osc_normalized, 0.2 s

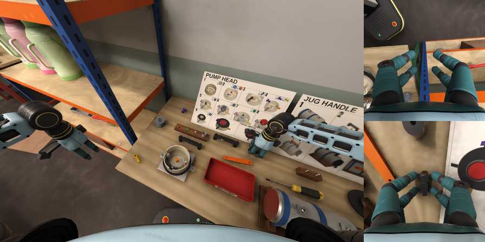R 411 -371 19, 0 0 -100, 87 -49 0, 25, tips 19 -21 131, 19 21 131, -19 20 131, -19 -20 131. L 357 386 126, 0 0 -100, 49 87 0, 32, tips 19 24 131, 19 -24 131, -19 -24 131, -19 24 131. Base. Camera 129 0 597, 64 0 -77, 0 -100 0

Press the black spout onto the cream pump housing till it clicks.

[0.000, 0.000, 0.000, 0.000, 0.000, 0.000, 0.71, 0.000, 0.016, 0.000, 0.000, -0.013, 0.000, 0.000, -0.016, 0.000, 0.000, 0.016, 0.000, 0.000, 0.000, 0.000, 0.000, 0.000, 0.000, 0.43, 0.000, 0.000, 0.000, 0.000, 0.000, 0.000, 0.000, 0.000, 0.000, 0.000, 0.000, 0.000, 0.000, 0.000, 0.000]
